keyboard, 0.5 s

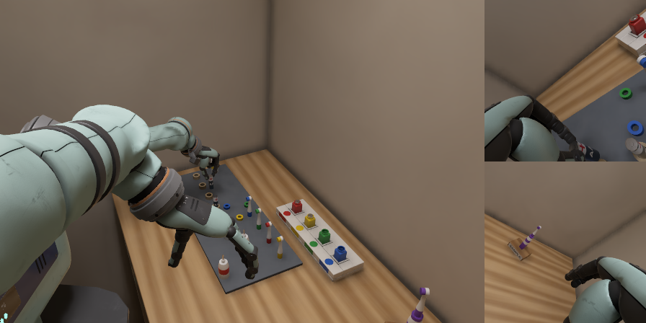R -46 381 350, 0 100 0, 99 0 -10, 81, tips 13 -10 103, 18 89 104, 3 90 105. L -108 681 986, 0 100 0, -74 0 -68, 4, tips 13 -26 104, 14 -47 105, 5 -37 57. Base. Camera 1586, -1 54 84, 100 2 0

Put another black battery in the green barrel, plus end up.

L> d89 r41 s59 e11 x4 thumb 0 -1 0 middle 0 0 -3
